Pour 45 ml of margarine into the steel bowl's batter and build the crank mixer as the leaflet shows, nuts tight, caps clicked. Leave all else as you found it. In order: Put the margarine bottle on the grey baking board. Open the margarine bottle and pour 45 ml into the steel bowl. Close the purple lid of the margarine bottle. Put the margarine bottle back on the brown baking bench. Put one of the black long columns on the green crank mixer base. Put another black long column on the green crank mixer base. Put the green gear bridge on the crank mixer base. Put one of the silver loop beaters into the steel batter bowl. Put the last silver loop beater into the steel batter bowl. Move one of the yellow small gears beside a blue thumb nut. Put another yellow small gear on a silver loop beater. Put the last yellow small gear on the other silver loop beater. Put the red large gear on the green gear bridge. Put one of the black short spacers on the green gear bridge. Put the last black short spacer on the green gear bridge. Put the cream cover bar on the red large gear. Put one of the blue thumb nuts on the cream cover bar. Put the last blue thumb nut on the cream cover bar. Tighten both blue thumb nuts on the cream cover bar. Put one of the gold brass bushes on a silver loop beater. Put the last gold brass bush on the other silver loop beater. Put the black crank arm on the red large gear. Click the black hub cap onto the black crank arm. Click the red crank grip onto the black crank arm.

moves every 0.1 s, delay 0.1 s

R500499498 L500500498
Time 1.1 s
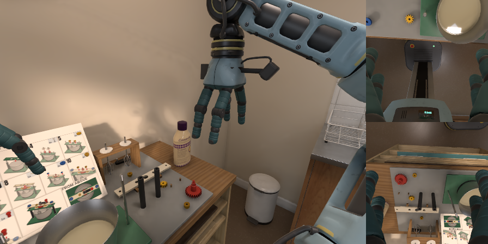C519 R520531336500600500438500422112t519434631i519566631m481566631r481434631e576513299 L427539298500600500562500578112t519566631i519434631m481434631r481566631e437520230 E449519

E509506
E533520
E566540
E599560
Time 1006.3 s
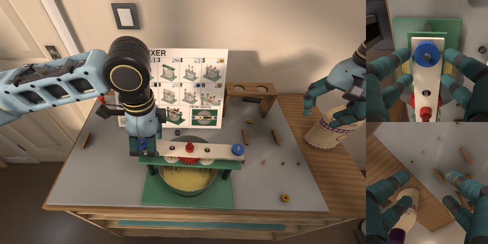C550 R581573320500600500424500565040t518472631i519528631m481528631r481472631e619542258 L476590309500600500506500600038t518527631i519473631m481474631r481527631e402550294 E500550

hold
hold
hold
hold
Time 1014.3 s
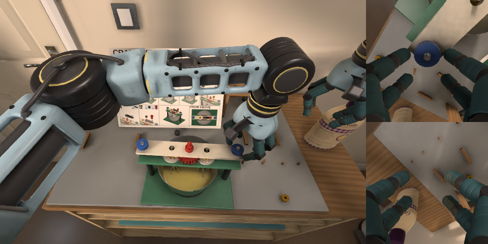C550 R581573320500600500424500565040t518472631i519528631m481528631r481472631e619542258 L534590308500600500440500580038t518527631i519473631m481474631r481527631e458540300 E500550

hold
hold
hold
hold
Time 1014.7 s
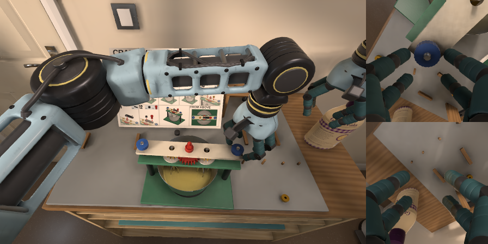C550 R581573320500600500424500565040t518472631i519528631m481528631r481472631e619542258 L534590308500600500440500580038t518527631i519473631m481474631r481527631e458540300 E500550

hold
hold
hold
hold
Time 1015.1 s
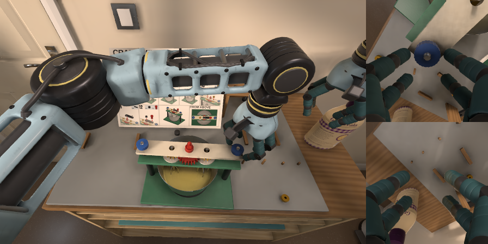C550 R581573320500600500424500565040t518472631i519528631m481528631r481472631e619542258 L534590308500600500440500580038t518527631i519473631m481474631r481527631e458540300 E500550

hold
hold
hold
hold
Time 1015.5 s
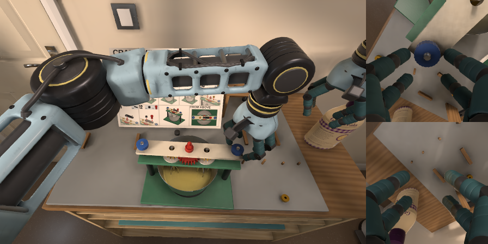C550 R581573320500600500424500565040t518472631i519528631m481528631r481472631e619542258 L534590308500600500440500580038t518527631i519473631m481474631r481527631e458540300 E500550

hold
hold
hold
hold
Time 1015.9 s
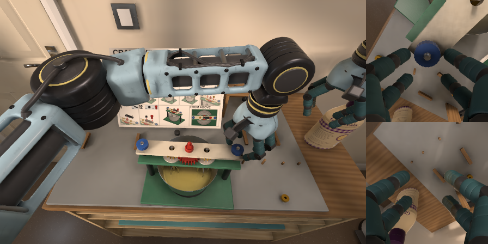C550 R581573320500600500424500565040t518472631i519528631m481528631r481472631e619542258 L534590308500600500440500580038t518527631i519473631m481474631r481527631e458540300 E500550

hold
hold
hold
hold
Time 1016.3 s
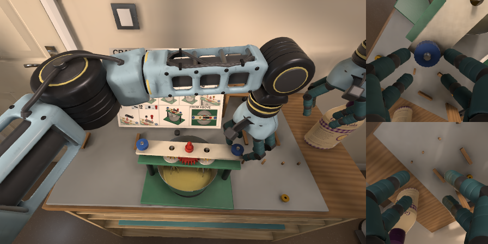C550 R581573320500600500424500565040t518472631i519528631m481528631r481472631e619542258 L534590308500600500440500580038t518527631i519473631m481474631r481527631e458540300 E500550

hold
hold
hold
hold
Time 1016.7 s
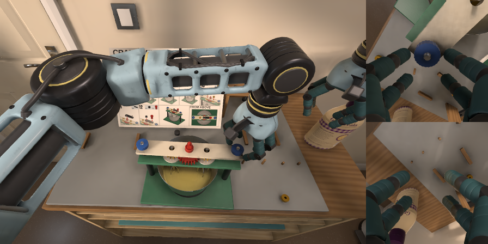C550 R581573320500600500424500565040t518472631i519528631m481528631r481472631e619542258 L534590308500600500440500580038t518527631i519473631m481474631r481527631e458540300 E500550

hold
hold
hold
hold
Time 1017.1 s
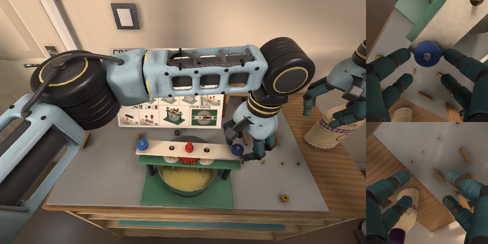C550 R581573320500600500424500565040t518472631i519528631m481528631r481472631e619542258 L534590308500600500440500580038t518527631i519473631m481474631r481527631e458540300 E500550

hold
hold
hold
hold
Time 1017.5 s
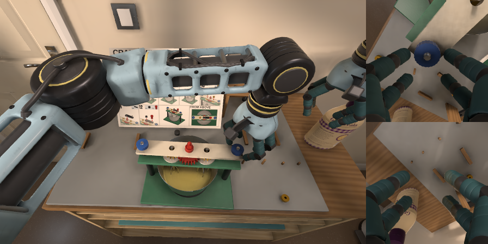C550 R581573320500600500424500565040t518472631i519528631m481528631r481472631e619542258 L534590308500600500440500580038t518527631i519473631m481474631r481527631e458540300 E500550

hold
hold
hold
hold
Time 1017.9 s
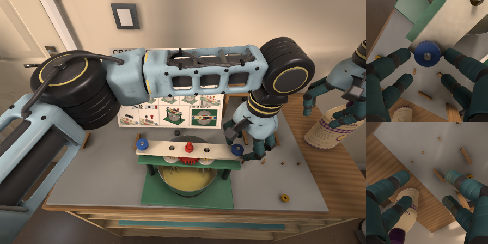C550 R581573320500600500424500565040t518472631i519528631m481528631r481472631e619542258 L534590308500600500440500580038t518527631i519473631m481474631r481527631e458540300 E500550

hold
hold
hold
hold
